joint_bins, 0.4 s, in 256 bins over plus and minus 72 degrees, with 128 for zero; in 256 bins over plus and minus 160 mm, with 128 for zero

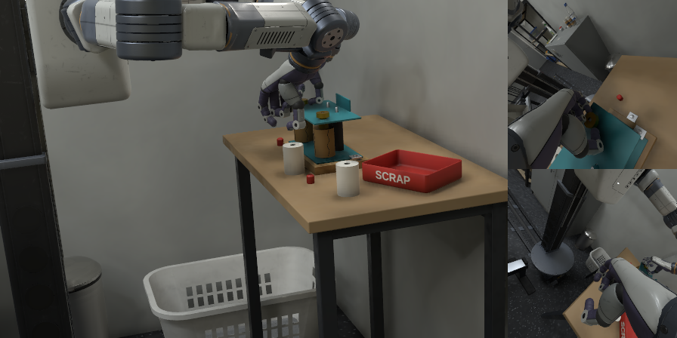R joints 109 83 -115 108 -53 84 87, 372 -359 178, 0 0 -100, -40 92 0, 21, tips 16 21 107, 17 72 107, 6 44 74, -10 40 66, -21 39 59. L joints 89 9 -106 58 112 -110 -157, 544 102 112, 0 0 -100, 90 -43 0, 18, tips 17 -23 107, 17 -70 108, 6 -43 75, -10 -40 66, -21 -39 60. Torso joints 697. Base. Camera -4 -1795 540, 21 94 -28, 97 -24 -8

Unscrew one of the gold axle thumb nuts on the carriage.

128 128 128 128 128 128 128 58 128 128 128 128 128 128 128 128 128 128 128 128 128 128 128 127 129 129 127 130 128 133 27 129 125 128 129 133 128 128 128 128 128 128 128 128 128 128 128 128 128 128
